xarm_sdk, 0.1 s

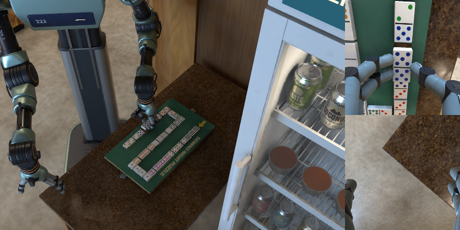R 579 -108 110, 0 0 -100, 0 100 0, 126, tips 0 -75 146, 12 74 147, -12 74 147. L 255 276 49, -1 0 -100, -71 -71 1, 21, tips 0 19 145, 12 -20 146, -12 -19 146. Base. Camera 1304 316 1398, -63 4 -78, 7 100 0
right.set_servo_cartesian([579.2, -107.5, 110.5, -179.9, -0.1, 180.0])
right.set_gripper_position(850)
right.move_thumb(0.0, -74.9, 145.6)
right.move_index(11.5, 73.7, 146.7)
right.move_middle(-11.5, 73.7, 146.7)
left.set_servo_cartesian([255.4, 276.4, 49.5, 179.6, 0.0, -45.0])
left.set_gripper_position(144)
left.move_thumb(0.0, 18.9, 144.7)
left.move_index(11.5, -19.7, 145.9)
left.move_middle(-11.5, -19.5, 146.0)
base.move(0.0, 0.0, 0.0)

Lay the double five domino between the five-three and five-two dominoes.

right.set_servo_cartesian([579.4, -107.7, 110.3, -180.0, -0.1, 180.0])
right.move_index(11.5, 73.6, 146.8)
right.move_middle(-11.5, 73.6, 146.8)
left.set_servo_cartesian([255.8, 275.3, 36.6, 179.7, 0.0, -45.1])
left.set_gripper_position(46)
left.move_thumb(0.0, 14.4, 143.7)
left.move_index(11.5, -15.7, 145.4)
left.move_middle(-11.5, -15.5, 145.5)
base.move(0.0, -0.1, 0.0)
